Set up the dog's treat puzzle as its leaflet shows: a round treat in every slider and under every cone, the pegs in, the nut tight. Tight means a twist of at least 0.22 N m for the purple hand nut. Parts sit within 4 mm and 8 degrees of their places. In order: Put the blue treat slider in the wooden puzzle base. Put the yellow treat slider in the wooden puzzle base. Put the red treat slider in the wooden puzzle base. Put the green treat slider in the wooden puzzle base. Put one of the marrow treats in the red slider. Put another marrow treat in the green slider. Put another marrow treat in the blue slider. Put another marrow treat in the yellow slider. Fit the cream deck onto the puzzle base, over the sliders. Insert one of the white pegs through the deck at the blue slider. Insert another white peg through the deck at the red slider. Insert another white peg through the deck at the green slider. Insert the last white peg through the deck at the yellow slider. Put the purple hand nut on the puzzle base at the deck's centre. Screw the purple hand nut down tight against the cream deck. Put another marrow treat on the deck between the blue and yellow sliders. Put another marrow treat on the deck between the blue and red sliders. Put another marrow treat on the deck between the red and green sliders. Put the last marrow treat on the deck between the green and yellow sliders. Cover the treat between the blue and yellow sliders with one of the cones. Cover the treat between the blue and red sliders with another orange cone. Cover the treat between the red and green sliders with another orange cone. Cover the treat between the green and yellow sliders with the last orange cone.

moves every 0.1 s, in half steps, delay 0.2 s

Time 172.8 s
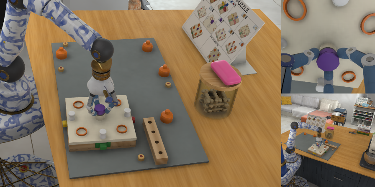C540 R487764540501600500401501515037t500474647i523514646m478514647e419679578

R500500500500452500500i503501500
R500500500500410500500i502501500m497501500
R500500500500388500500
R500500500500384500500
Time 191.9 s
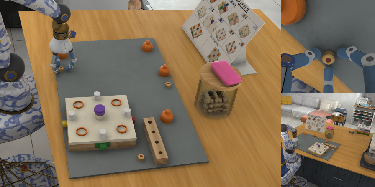C540 R442782619499600498556499417035t500477647i522513646m478513646e384678584

Rt500505500i496498500m504498500
Rt500505500i496498500m504498500
Rt500505500i496497500m504498500
Rt500501500i500499500m502499500
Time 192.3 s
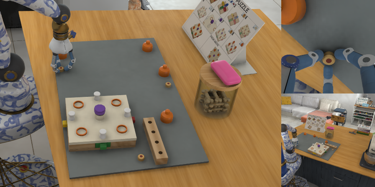C540 R442782619499600498556499417024t500483647i518511646m482510646e383678584

Rt500503498i496497498m504498498
Rt500507496i492495495m508495495
Rt500509495i488494494m511493494
R500498500t500508496i490495495m509495495
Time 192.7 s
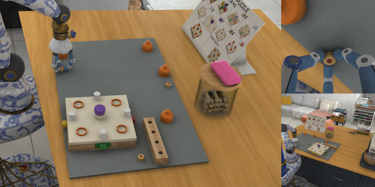C540 R442782619499600498556499417020t500485647i517510647m484510647e383678583

R502484498t500506498i493496497m506496497
R502466494t500504499i494497498m505497498
R508444481i495497498m504497498
R515430461t500503498i496498498
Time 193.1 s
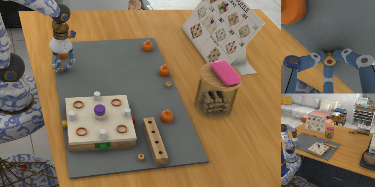C540 R442781619499600498556499417018t500486646i516509646m484509646e383678583

R525436436m503498498
R534452416
R540470403t500503499i497498499m503498499
R540484399
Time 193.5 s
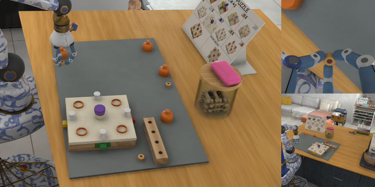C540 R445768611499600499556500417019t500485646i516510646m484509646e375680581

R540494395498500500500
R542498395t500502499m503498499
R542500395
R542500397498500498500
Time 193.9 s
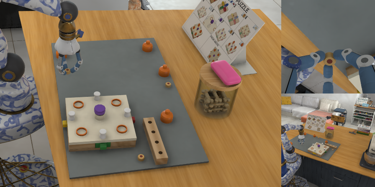C540 R453763590499600499556500417019t500485646i516510646m483509646e376680581

R540502399m503499499
R537504405
R530516422
R522526444
